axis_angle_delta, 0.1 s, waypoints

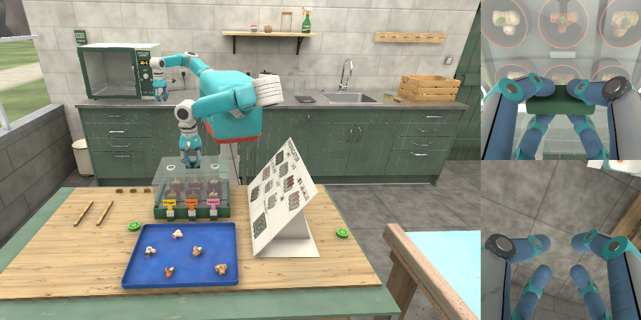R 328 -393 246, -1 0 -100, 58 81 -1, 30, tips 0 -22 123, 22 0 124, 0 22 123, -22 0 123. L 274 447 194, -5 -2 -100, 86 50 -5, 18, tips 0 17 122, 17 0 122, 0 -14 122, -15 0 122. Base. Camera 406 1416 692, -29 -85 -45, -95 31 2

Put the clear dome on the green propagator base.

right position: 0.0 -0.1 -0.1; rotation: -0.36 -0.93 -0.10 0.1; gripper: 3.0; thumb: 0.0 0.0 0.0; index: 0.0 0.0 0.0; middle: 0.0 0.0 0.0; ring: 0.1 0.0 0.0
left position: 0.2 0.1 -1.3; rotation: -0.17 0.99 0.00 0.5; gripper: 0.3; thumb: 0.0 -1.1 -0.6; index: -1.8 0.0 -1.0; middle: -0.2 1.7 -1.0; ring: 1.5 0.0 -0.8
base: 0.0 0.0 0.0
